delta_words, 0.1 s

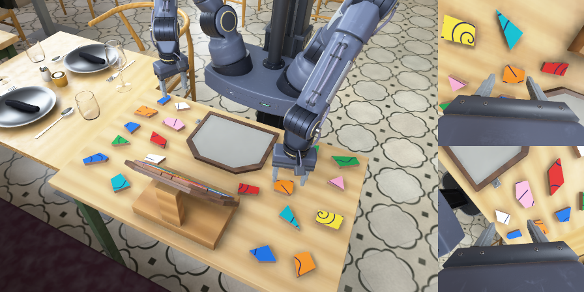R -163 678 927, 1 100 0, -80 1 -60, 70. L 197 733 565, 1 100 0, -98 1 18, 68. Base. Camera 789, 0 72 69, 100 1 0

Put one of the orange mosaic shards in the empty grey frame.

R left 31 down 38 away 39 ccw 12 L left 7 down 17 ccw 1 B500500500
